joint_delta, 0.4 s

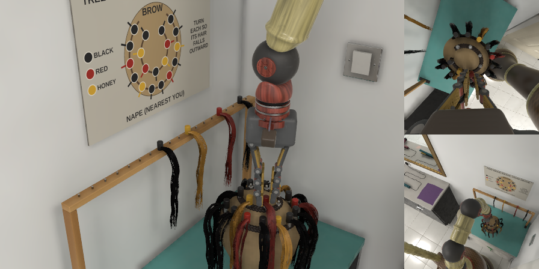R joints -13 19 46 96 0 18 66, 485 108 1016, 0 0 -100, -80 -60 0, 12. Torso joints 477. Base. Camera 15 746 1543, 64 -62 -45, -70 -72 0

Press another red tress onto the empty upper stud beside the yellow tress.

R500502502499500497500488 B500500500
